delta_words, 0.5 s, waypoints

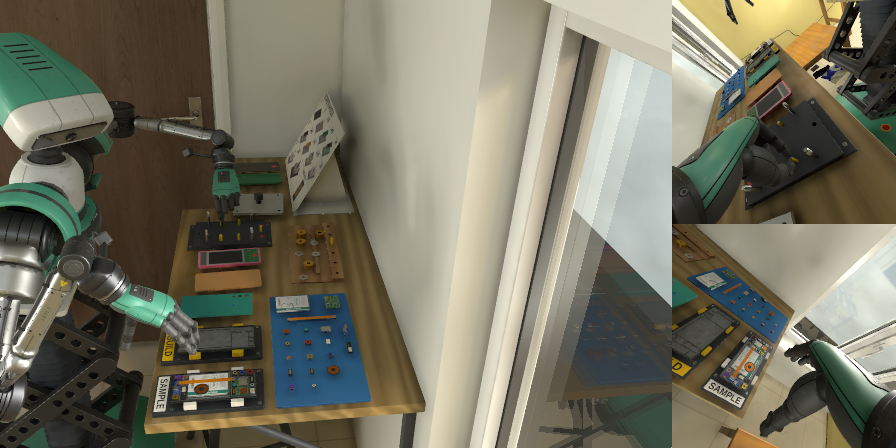R -296 732 872, 0 100 0, 99 0 14, 96, tips 15 -12 123, 21 106 124, 4 106 125, -13 107 122, -28 104 102. L -309 866 1598, 1 100 0, -15 0 99, 1, tips 15 -35 125, 16 -57 126, 7 -45 63, -11 -43 56, -22 -42 51. Base. Camera 1761, 1 48 88, 100 -3 0

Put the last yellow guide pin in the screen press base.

R right 0 L right 70 up 54 near 18 ccw 14 open 6t500504500i499494500m500502509r501504507l501503506 B500500500
